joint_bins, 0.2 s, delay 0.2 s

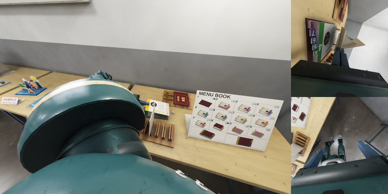R joints 139 43 -108 106 -52 97 -121, 375 -182 457, 0 0 -100, 0 -100 0, 110. L joints 35 76 -103 55 43 78 -57, 366 523 76, 76 -63 -17, 14 -10 98, 2. Torso joints 485. Base. Head 59 40. Camera 73 73 602, 40 65 -64, 86 -52 0

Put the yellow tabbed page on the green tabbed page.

128 128 128 128 128 128 128 255 125 123 128 120 130 133 128 0 128 128 128 128 128 128
